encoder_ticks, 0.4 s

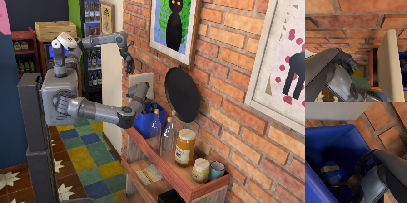R joints 73 38 -64 94 -135 72 -140, 583 44 150, 17 -19 -97, 88 48 6, 14, tips 16 24 108, 26 66 109, 6 44 68, -13 41 61. L joints 100 103 -79 106 -69 88 -100, 467 257 382, -14 -56 -82, -61 -60 52, 45, tips 17 -16 123, 26 -77 124, 6 -78 124, -15 -78 121. Torso joints 766. Camera 191 -1409 990, 24 86 -44, 97 -24 6
2880,2477,1324,3121,511,2869,457,14,16,24,108,26,66,109,6,44,68,-13,41,61,3189,3225,1154,3250,1269,3054,910,45,17,-16,123,26,-77,124,6,-78,124,-15,-78,121,766

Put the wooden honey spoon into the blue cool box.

2879,2476,1323,3120,511,2868,457,18,16,21,108,26,69,109,6,44,68,-13,42,60,3189,3224,1153,3249,1268,3054,910,45,17,-16,123,26,-78,124,6,-78,124,-16,-78,121,766
